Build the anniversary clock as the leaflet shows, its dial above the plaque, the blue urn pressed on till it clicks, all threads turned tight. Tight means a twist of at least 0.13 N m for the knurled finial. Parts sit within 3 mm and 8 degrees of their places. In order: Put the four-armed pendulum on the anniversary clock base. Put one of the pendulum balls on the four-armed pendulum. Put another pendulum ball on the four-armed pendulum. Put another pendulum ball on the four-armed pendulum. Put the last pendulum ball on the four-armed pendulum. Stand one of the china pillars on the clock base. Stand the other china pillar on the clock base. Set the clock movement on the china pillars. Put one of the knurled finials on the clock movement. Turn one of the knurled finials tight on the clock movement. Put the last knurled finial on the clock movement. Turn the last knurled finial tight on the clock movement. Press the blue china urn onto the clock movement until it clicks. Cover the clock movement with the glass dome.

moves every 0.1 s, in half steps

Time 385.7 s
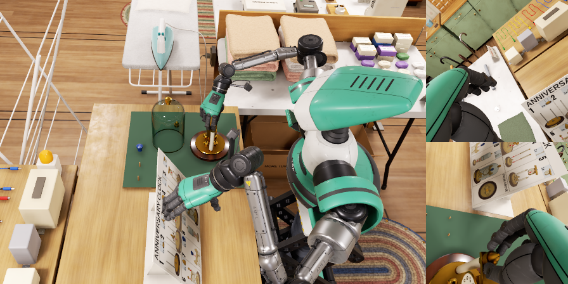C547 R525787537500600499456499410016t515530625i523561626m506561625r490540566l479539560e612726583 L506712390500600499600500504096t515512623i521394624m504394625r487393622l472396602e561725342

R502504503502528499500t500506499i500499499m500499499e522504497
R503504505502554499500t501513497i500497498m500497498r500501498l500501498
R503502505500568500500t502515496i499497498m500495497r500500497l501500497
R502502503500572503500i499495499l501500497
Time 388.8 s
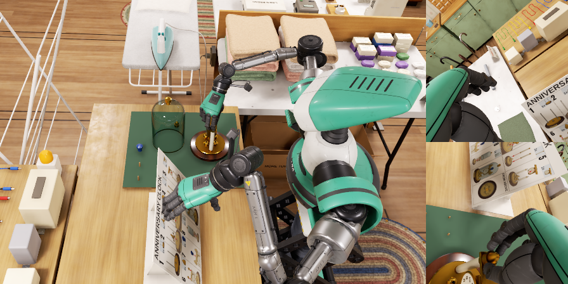C547 R525787537500600500455500411016t515530625i524561626m506561626r490540566l478539559e612726583 L506712390500600499600500504096t515512623i521394624m504394625r487393622l472396602e561725342

R504502502500504500500t500501500i500499500m500499500
R502504503500530500500t500508498i500497499m500497498r500500499
R502504503500558500500t501515496i499495498m499494497r500500497l501500497
R503504505500570500500t502519494i499492497m499492496
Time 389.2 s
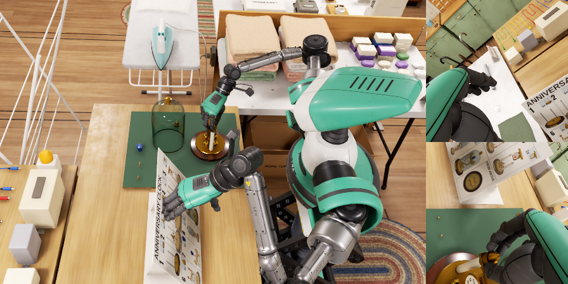C547 R525787537500600500432500427013t514532624i524559625m506561626r490540564l479539558e617725582 L506712390500600499600500504096t515512623i521394624m504394625r487393622l472396602e561725342

R502502503500570500500m499491496r500500497
R502504503500570500500t504514496m500490496r500500497l501501498e530486494
R501504504498568501500t504514496i498493498m500488495r500500497l501501498
R501504504498544501500t504512496i498494498r500500497l500500498
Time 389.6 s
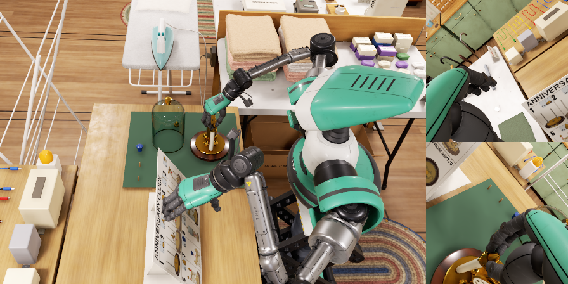C547 R525787537499600499406499467010t513533624i524556625m507561626r490540561l479540555e623722580 L506712390500600499600500504096t515512623i521394624m504394625r487393622l472396602e562724342

Rt505511497i499497499m499490496r500500497l500500498
Rt505513496i499496498m499489495l500500498
Rt506515495r500501497l500501498
Rt504511497i499496499m499492497r500501499
Rt501504499i500499500m500498499r500500501l500500501
Rt500499500i500501500m500501500
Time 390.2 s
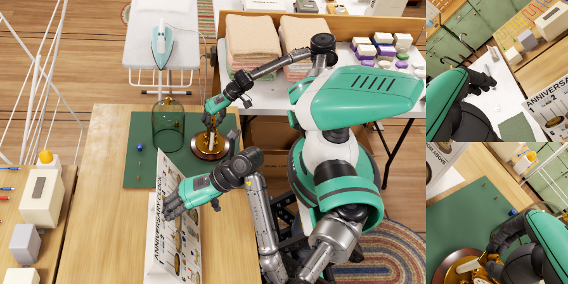C547 R525787537499600500405499470011t513533624i524557625m507561625r491540558l479540553e623721580 L506712390500600499600500504096t515512623i521394624m504394625r487393622l472396602e562724342

Rt500498500i500501500m500502500
Rt500498500i500502500m500502500
Rt500497500i500503500m500503500
Rt500494500i500508500m500507500r500500501l500499501
Rt501495500i500510500m500507500r500500502l500500502
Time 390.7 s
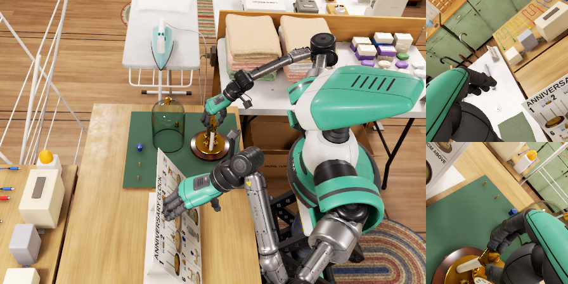C547 R525787537500600500405500470022t513528624i524563625m507566625r491540560l479540554e623721580 L506712390500600499600500504096t515512623i521394624m504394625r487393622l472396602e562724342

Rt502497500i499510500m500504500l500500503
Ri500504501r500500502l500500503
Ri500500501m500499501r500500502l500500503
Rm500499500
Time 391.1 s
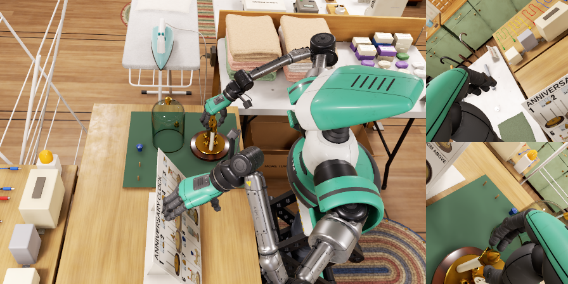C547 R525788537500600500405500470028t514526624i524569625m507569626r491540562l478540558e623722580 L506712390500600499600500504096t515512623i521394624m504394625r487393622l472396602e562724342

R501502502500494500500r499500502l500500502
R502502503500468500500r499500502
R502504503500438500500e485510503
R501502502500420500500t500503501i500495500m500496500r500500502l501499501
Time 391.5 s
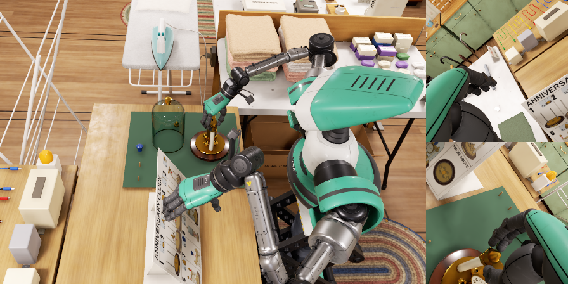C547 R525788537500600500418500442027t515526624i524568626m507568625r490540564l478540559e622722581 L506712390500600499600500504096t515512623i521394624m504394625r487393622l472396602e562724342

R500502503500410500500i500494500m500495500
R498500501498414501500t500504500i500494500
R500502500498446501500t500505500i500494500m500495500
R503500500t500505500i500494500m500495500
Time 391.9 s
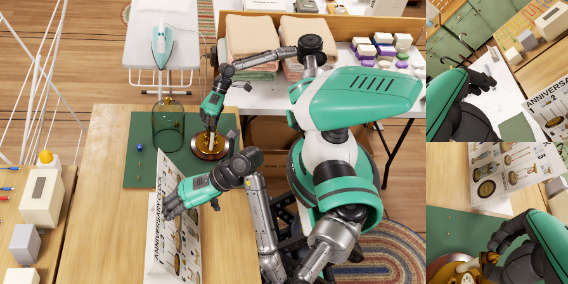C547 R524788537500600500454500411018t515530624i524561626m507563625r490540566l479539560e612725583 L506712390500600499600500504096t515512623i521394624m504394625r487393622l472396602e561725342

Rt500499500i500494500m500495500
R504502502500508500500t501504499i499497499m500499499
R502504503500532500500t502511497i499496498m499496498r500501498l500500498
R502504503500558500500t502518494i498494497m499494496r500500497l501500497
